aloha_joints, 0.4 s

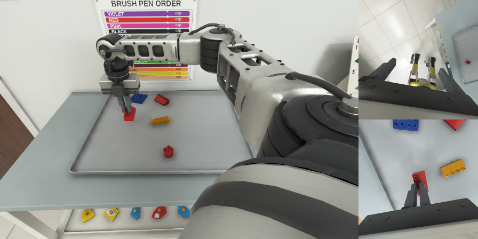R joints 88 50 -92 72 -90 85 72, 531 -349 78, 1 0 -100, -77 -64 0, 9. L joints 152 31 -121 93 -40 97 -130, 375 153 386, 0 0 -100, 0 -100 0, 110. Torso joints 344. Base. Head -53 41. Camera 91 -67 446, 45 -61 -65, -80 -60 0
[2.655, 0.547, -2.105, 1.621, -0.696, 1.689, -2.268, 1.00, 1.532, 0.876, -1.614, 1.262, -1.579, 1.489, 1.260, 0.08, 0.344, 0.000, 0.000, 0.000, -0.928, 0.709]

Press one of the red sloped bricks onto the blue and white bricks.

[2.655, 0.548, -2.105, 1.622, -0.696, 1.689, -2.268, 1.00, 1.550, 1.232, -1.591, 1.509, -1.580, 1.530, 0.773, 0.00, 0.344, 0.000, 0.000, 0.000, -0.927, 0.708]
